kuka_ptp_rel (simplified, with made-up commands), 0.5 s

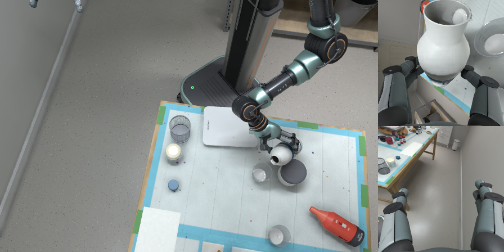R joints 19 29 85 80 -66 16, 635 -263 1141, 57 68 -46, 82 -52 24, 126, tips 0 -75 146, 12 74 147, -12 74 147. L joints -15 32 95 -14 -103 136, 261 574 947, -32 70 -64, 56 -40 -73, 60, tips 0 40 145, 12 -36 146, -12 -37 147. Torso joints 903. Camera 720 637 1979, -22 -30 -93, -81 58 0

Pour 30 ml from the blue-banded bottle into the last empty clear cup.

L: PTP_REL {A1 -0.99, A2 0.83, A3 1.56, A4 0.71, A5 0.30, A6 1.73}
L: GRIP(45.2)
